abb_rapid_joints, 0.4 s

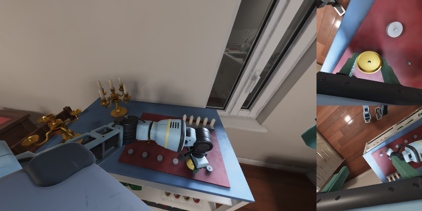R joints 139 34 -67 109 127 -115 88, 335 -147 480, 0 0 -100, 0 100 0, 110. L joints 86 14 -84 86 65 -88 21, 473 22 25, 0 0 -100, 76 65 0, 57. Torso joints 450. Base. Head 30 36. Camera 163 44 590, 70 40 -59, 50 -87 0
T_ROB_R: MoveAbsJ [138.6,34.3,-67.2,109.2,127.2,-115.0,88.3], vmax, fine, tool0;
T_ROB_R: g_MoveTo 110.0;
T_ROB_L: MoveAbsJ [85.6,14.0,-83.7,86.1,65.1,-87.9,21.3], vmax, fine, tool0;
T_ROB_L: g_MoveTo 56.5;
Set_torso [450.2];
Set_base [0.0,0.0,0.0];
Set_head [30.1,36.4];

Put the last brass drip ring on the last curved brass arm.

T_ROB_R: MoveAbsJ [138.7,34.2,-67.2,109.1,127.2,-115.0,88.4], vmax, fine, tool0;
T_ROB_L: MoveAbsJ [87.6,18.5,-81.1,93.6,67.6,-92.0,23.4], vmax, fine, tool0;
T_ROB_L: g_MoveTo 46.6;
